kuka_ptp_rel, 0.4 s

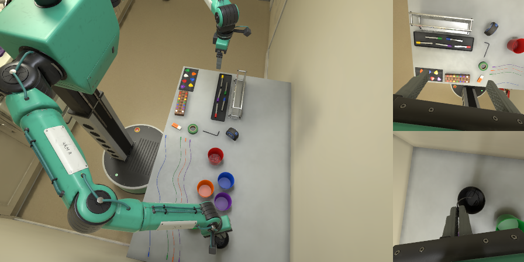R joints 78 40 -119 62 72 -38 -76, 746 -439 188, 38 -16 -91, -84 -47 -27, 4. L joints 76 54 -78 109 82 -93 54, 556 272 428, 1 0 -100, 0 -100 0, 110. Torso joints 918. Camera 656 -499 1182, -13 44 -89, 96 28 0

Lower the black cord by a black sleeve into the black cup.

R: PTP_REL {A1 -11.45, A2 -7.04, A3 3.59, A4 -16.88, A5 3.70, A6 8.34, A7 -6.92}
R: GRIP(0.0)
